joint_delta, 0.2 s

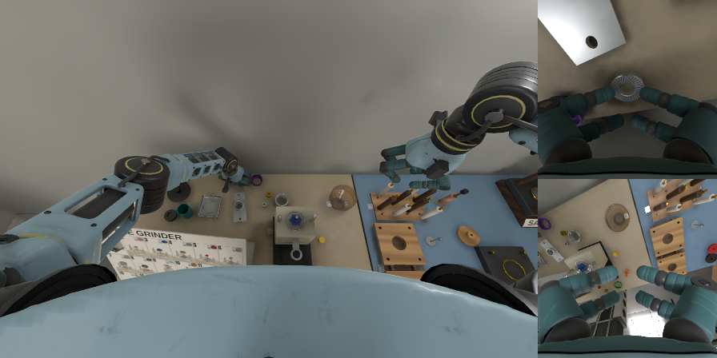R joints 66 89 -62 137 -87 92 -21, 330 -300 1126, 0 1 -100, -35 -94 -1, 19, tips 19 -18 109, 19 18 109, -19 18 109, -19 -18 109. L joints 56 9 -113 37 -96 37 114, 528 138 743, 17 -5 -98, 27 96 0, 26, tips 19 21 109, 19 -21 110, -19 -11 105, -19 12 105. Torso joints 842. Base. Head 0 62. Camera 118 -2 1523, 47 0 -88, 0 -100 0

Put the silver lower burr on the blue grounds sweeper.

R500501500500500500500501t500500500i500501500m500500500r500500500 L511512493529489502522485t500493496i500511494m500500500r500500500 B500500500 E500500
